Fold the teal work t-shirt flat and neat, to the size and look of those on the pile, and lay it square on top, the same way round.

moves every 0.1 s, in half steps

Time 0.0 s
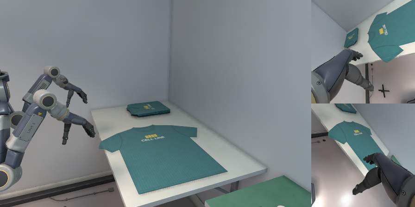C519 R416620467500600500572500570096t515488623i521606624m504606625r487607622l472604602e369629412 L382614564500600500429500430096t515512623i521394624m504394625r487393622l472396602e329618506

R498498499 L496498501
B503500498
L498500499 B510499493
R499500502 B519498486
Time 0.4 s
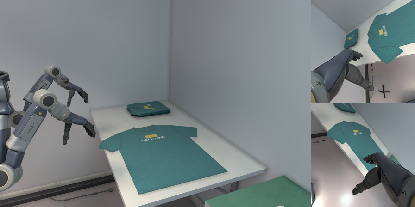C519 R418620466500600500573500569096t515488623i521606624m504606625r487607622l472604602e370629412 L385614564500600500428500431096t515512623i521394624m504394625r487393622l472396602e330618507

L503502503 B528497479
B536495473
B543494468
B549494463
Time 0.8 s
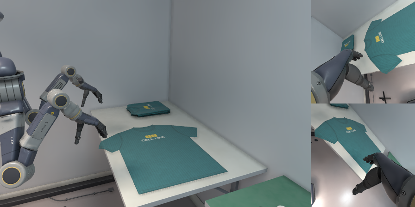C519 R432620467500600500578500562096t515488623i521606624m504606625r487607622l472604602e378629416 L408614567500600500422500438096t515512623i521394624m504394625r487393622l472396602e346617514

B553493460
B555492459
B555492458
B555493459
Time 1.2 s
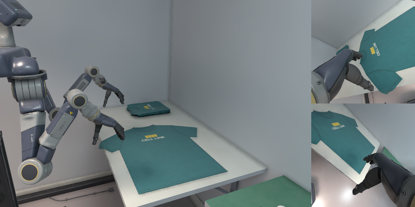C519 R452620465500600500586500552096t515488623i521606624m504606625r487607622l472604602e392629421 L442614567500600500414500448096t515512623i521394624m504394625r487393622l472396602e373617522

B552493461
B548494464
B543495468
B536496473
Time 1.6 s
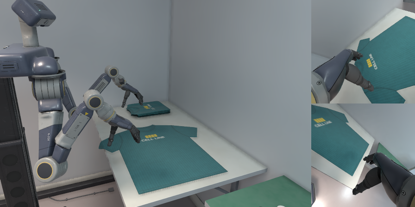C519 R469620461500600500591500542096t515488623i521606624m504606625r487607622l472604602e404629424 L469614564499600500409500458096t515512623i521394624m504394625r487393622l472396602e397618526

B527496479
B519498486
B510499493
hold
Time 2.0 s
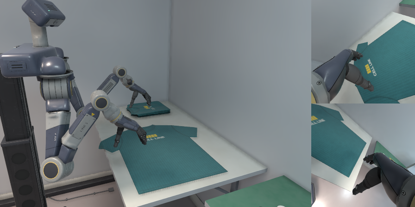C519 R474620459500600500592500539096t515488623i521606624m504606625r487607622l472604602e409629425 L478614562499600500408500461096t515512623i521394624m504394625r487393622l472396602e407618527

hold
hold
hold
hold
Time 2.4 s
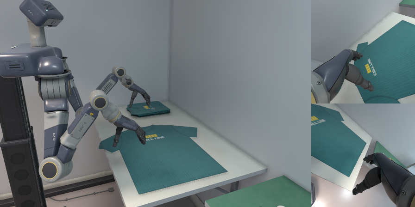C519 R474620459500600500592500539096t515488623i521606624m504606625r487607622l472604602e410629425 L478614562500600500408500461096t515512623i521394624m504394625r487393622l472396602e407618527

hold
hold
hold
R509506504t500505501i500496501m500495500r500495500l500497502 L487504518t500495501i500504501m500505500r500505500l500503502
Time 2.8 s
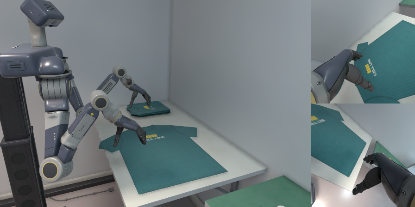C519 R474620459500600500592500539096t515488623i521605624m504606625r487606622l472604602e410629425 L478614562500600500408500461096t515512623i521395624m504394625r487393622l472396602e407618527

R523516508t500512501i500488501m500488500r500488500l500491505 L478512538t500489501i500512501m500512500r500512500l500509505
R531522512t500512501i500487501m500488500r500488500 L473518550t500488501i500513501m500512500r500512500
R535524513t500512500i500489500m500488500r500488500l501491504 L470522554t500487500i500511500m500512500r500512500l501509504
R537528512t500504500i500499500m500499500r500494500 L466526556t500496500i500501500m500501500r500506500
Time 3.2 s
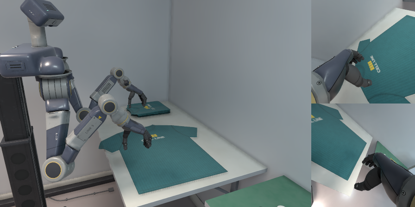C519 R482626461499600500592501539072t515503624i521590626m504591625r488591622l472593608e411629425 L472619573500600500408500461072t515496624i521410626m504409625r488409622l472407608e405621531

R539530512499502498500t500515500i500493500m500496500r500495500l500494502 L465530558500502500500t500485500i500507500m500504500r500506500l500506502
R539534512t500503500i500499500m500499500 L463534561t500497500i500501500m500501500r500503500
R539538514t501514500i500493500m500495500r500498500 L463538561t500486499i500507500m500505500
R539540514t500496500i500499500 L465544560t500504500i500501500
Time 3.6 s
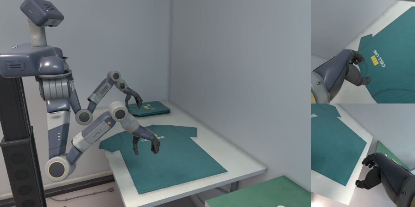C519 R491634464499600500592501538057t516514625i521585626m504588625r488587622l472589609e413630427 L464627586500600500408500462058t515486624i521415626m504412625r488413622l472411609e400625537

R539542512e504500501 L467548558e473516516
R536546510e502500501 L467550553e472516512
R532548510501502498500e500502506 L471552550499502498500e471516515
R527550509e499504511 L472556548
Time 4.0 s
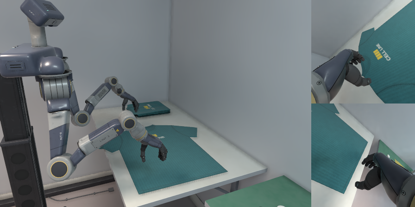C519 R500645466500600500593500538064t515507625i521586626m504587625r488587622l472589609e414630427 L458638598500600500407500463064t515493625i521414626m504413625r488413622l472411609e394629541

R525550507 L475558545
R521550508 L478558538
R517550508499502498500 L482558532
R512550507 L485558527
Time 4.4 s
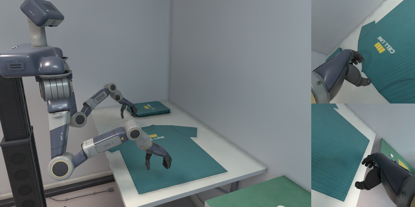C519 R505656468500600500593500537064t515507625i521586626m504587625r488587622l472589609e413631430 L454652606500600499407500463064t515493625i521414626m504413625r488413622l472411609e387631543

R510548505 L486558523
R509548504 L489560518
R507548502500500500500 L490560515502500499500
R505546503 L494558514
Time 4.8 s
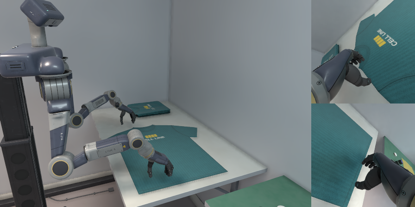C519 R507667469500600500593500537064t515507625i521586626m504587625r488587622l472589609e411632433 L452665610500600500407500463064t515493625i521414626m504413625r488413622l472411609e381633544

R502542501 L495554512
R501538502e496500501 L494548508
R500530500 L495542504
R499516498 L496524501
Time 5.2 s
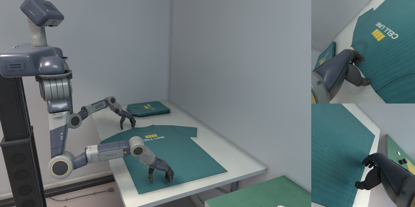C519 R508675469500600500593500537064t515507625i521586626m504587625r488587622l472589609e410632434 L451675611500600500407500463064t515493625i521414626m504413625r488413622l472411609e378634545

hold
hold
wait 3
R496498501
L498498499
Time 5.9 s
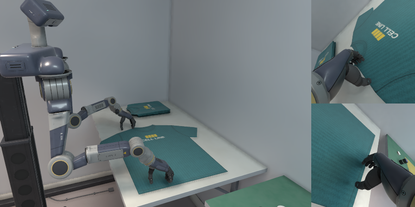C519 R507675469500600500593500537064t515507625i521586626m504587625r488587622l472589609e410633434 L451675611500600500407500463064t515493625i521414626m504413625r488413622l472411609e378634545

R498498499
R498498499
hold
R498500501
R502508499 L502506499
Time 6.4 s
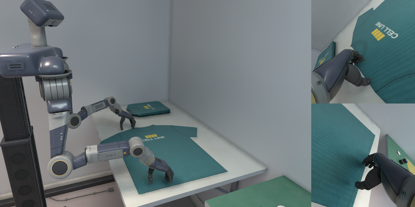C519 R507675469500600500593500537064t515507625i521586626m504587625r488587622l472589609e410633435 L451675611500600500407500463064t515493625i521414626m504413625r488413622l472411609e378634545

R504514499 L505512496
R502514499 L503514497
R500512500 L499512498
R498510501 L498510501
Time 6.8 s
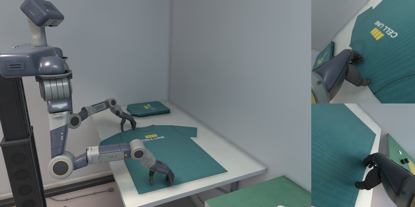C519 R508678469500600500593500537064t515507625i521586626m504587625r488587622l472589609e411632434 L452678611500600500407500463064t515493625i521414626m504413625r488413622l472411609e378634545

R498506501 L498506501
hold
R498502499 L498500499
R498502499 L498502499
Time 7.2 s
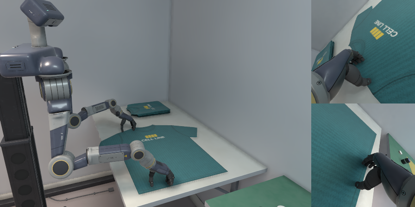C519 R508680469500600500593500537064t515507625i521586626m504587625r488587622l472589609e410633435 L452679611500600500407500463064t515493625i521414626m504413625r488413622l472411609e378634545

L498504501
R498502501 L498506501498500501500
L498506501
R498502501 L498504499
